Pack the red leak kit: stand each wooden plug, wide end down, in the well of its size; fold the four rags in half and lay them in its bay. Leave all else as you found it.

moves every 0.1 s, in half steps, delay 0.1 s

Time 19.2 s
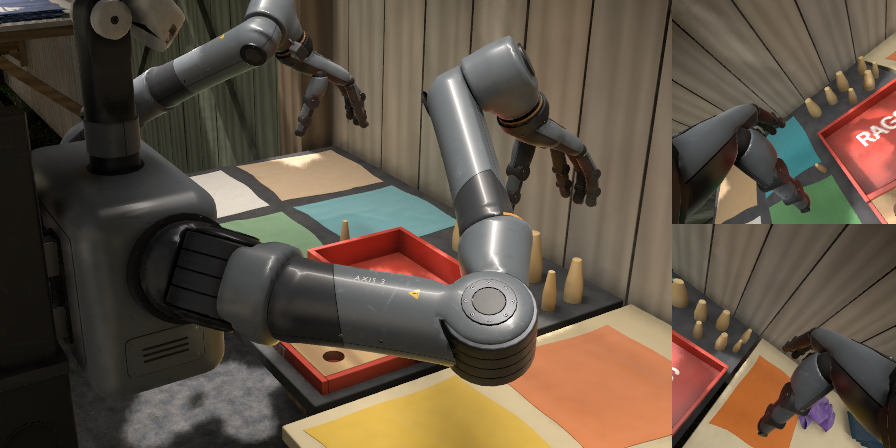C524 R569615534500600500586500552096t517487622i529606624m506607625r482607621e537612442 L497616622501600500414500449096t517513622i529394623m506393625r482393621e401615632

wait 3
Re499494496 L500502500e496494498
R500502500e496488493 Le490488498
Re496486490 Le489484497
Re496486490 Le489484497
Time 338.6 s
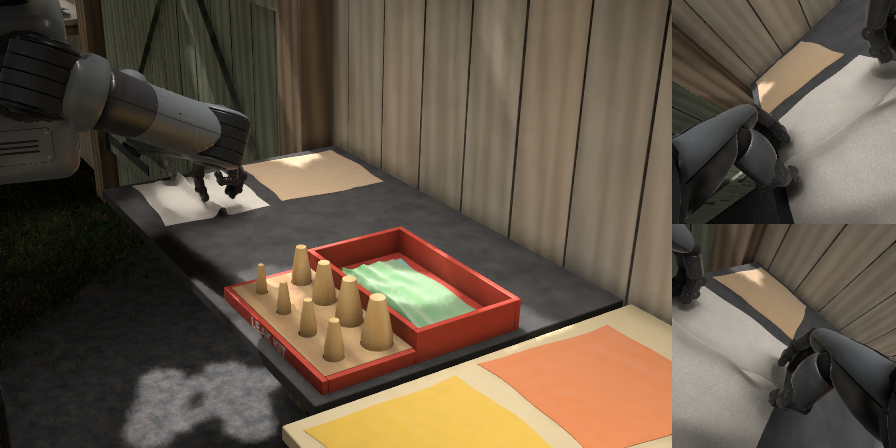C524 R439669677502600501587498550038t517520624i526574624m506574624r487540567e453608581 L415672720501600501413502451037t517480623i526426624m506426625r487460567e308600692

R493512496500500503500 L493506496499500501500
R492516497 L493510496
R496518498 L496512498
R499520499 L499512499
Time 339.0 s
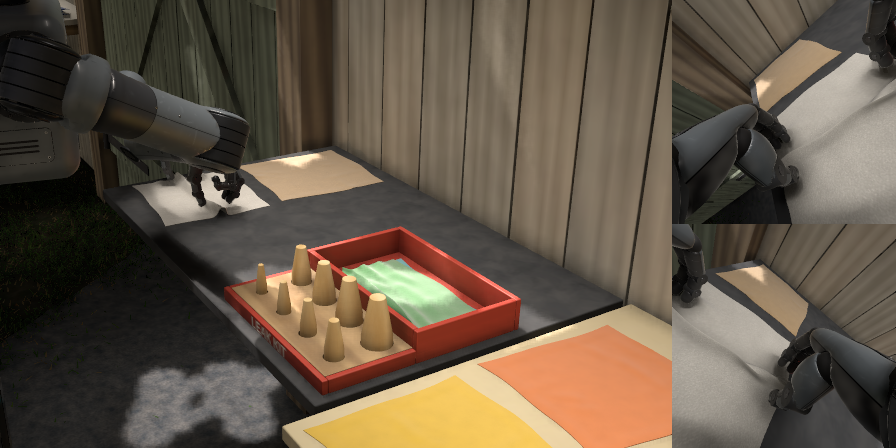C524 R437672676501600501587499550038t517520624i526574624m506574624r487540567e452609581 L413673719500600500413500451037t517480623i526426624m506426625r487460567e308599692

R500518500 L500510500
R500516500 L500506500
R500512500 L500504500
R500508500 L500506500
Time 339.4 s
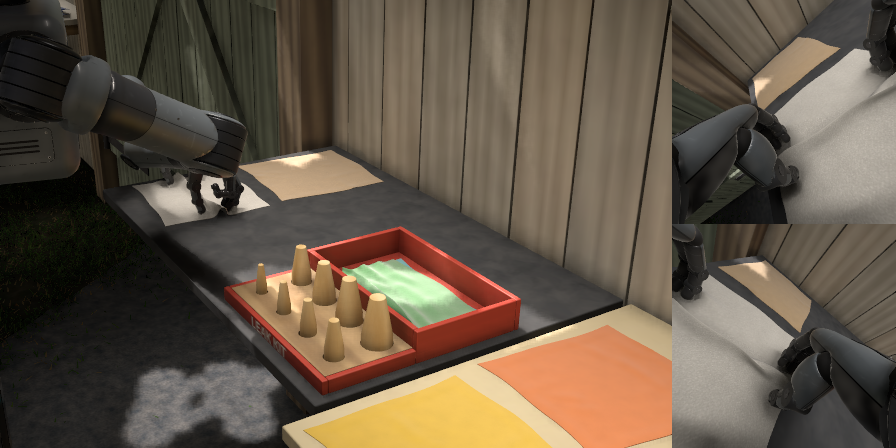C524 R437676676501600501587499550038t517520624i526574624m506574624r487540567e451611581 L413675719500600500413500451037t517480623i526426624m506426624r487460567e308601691

R500506500
hold
L500506500
Li500500501
hold
Rm500499500 Li500499501
Rt500499500m500499501
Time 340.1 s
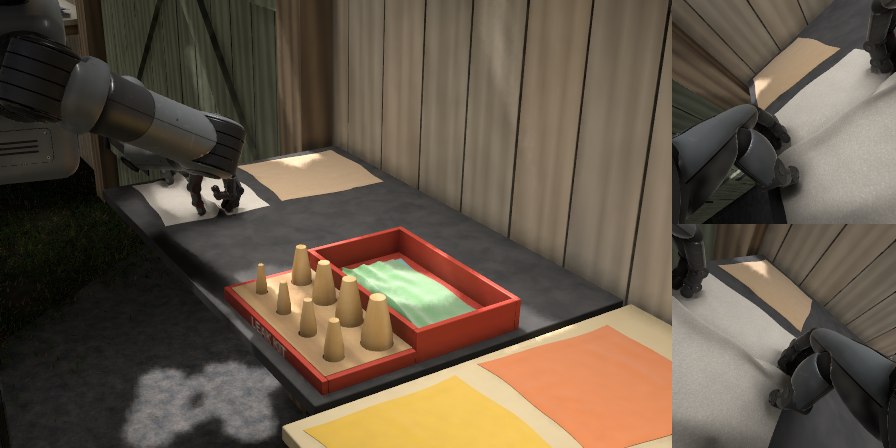C524 R437676676500600501587499550038t517520623i526574624m506574624r487540567e451611581 L413675719501600500413501451037t517480623i526427625m506427624r487460567e308601691

Rt500501500 Lt500499500i500501500m500500501
Rt500505500i500496500m500495500 Lt500495500i499506500m500505500
R501506501t500505500m500495500
Ri500496500m500495500 Li499506500m500506500
Rt500501500i500496500m500495500 L499508499498500504500t500497500i500502499m500505500
Ri500496501m500494500 Lt500497500i500502499m500505500
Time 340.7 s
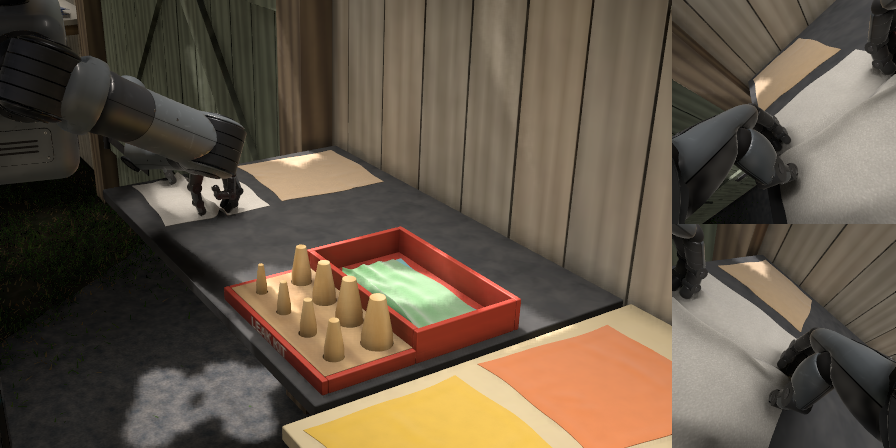C524 R437676677501600501587499550034t516520624i526570624m506571625r487540567e451611581 L413675719501600500413501451029t517476623i526429625m506431625r487460567e308601691

Ri500496500m500499499 Lt500497500m500505500
Ri499495500 Lt500497500i500501500m500505500
Ri499494500 Lt500497500m500503500
Lt500497500m500501499
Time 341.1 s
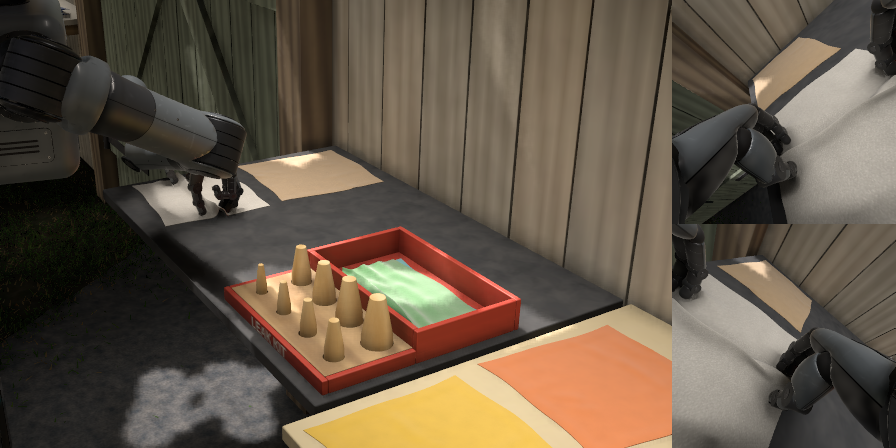C524 R437676677501600501587499550031t516520624i525565625m506570624r487540567e451611581 L414675719500600500413501451024t517473623i526430625m506435625r487460567e308601691

Ri499494500 L496508498t500497500
Ri499492500m500501501 Lt500497501
Ri499494499 Lt500497500
Rt501507499m500498500r500500499 Lt500496500
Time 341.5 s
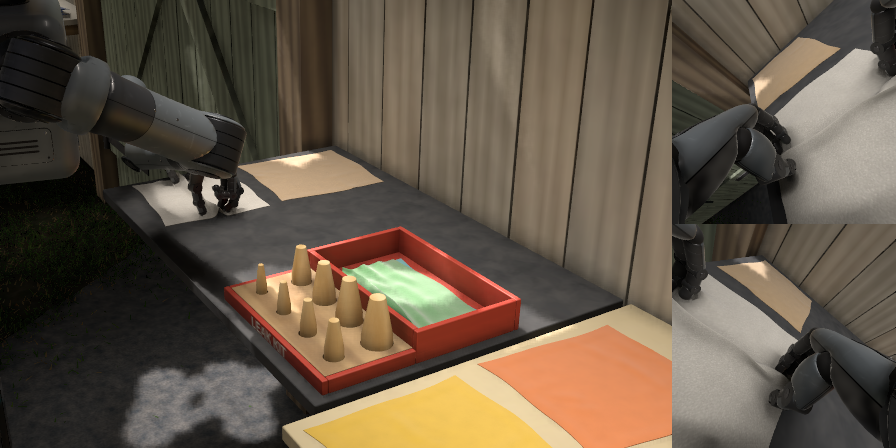C524 R438676677501600501587499550029t516520624i525561626m506570624r487540567e451611581 L414675719500600500413501451020t517469624i526429625m506436624r487460567e308601691

Rt501511498i499493497m500495499r500500497 Lt500495500
Rt501512498i499492497m500494498
Rr500500497 Lt500496500
R497506497i499493498m500497499r500500497 Lt500495500
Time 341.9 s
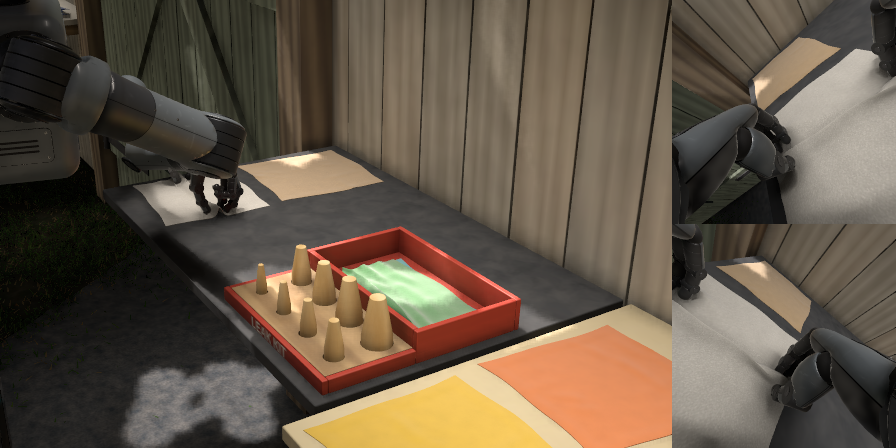C524 R438676677501600501587498550016t517530622i524558625m506566624r487540564e451611581 L414675719500600500413501451016t517465624i526429625m506436624r487460567e308601691

Rt500503500r500500497 Lt500494500
Ri500495499r500500497 Lt500493499
Rt500502500i500495499m500498500r500500497 Lt500492499
Rt500502500i500495499 Lt500492499
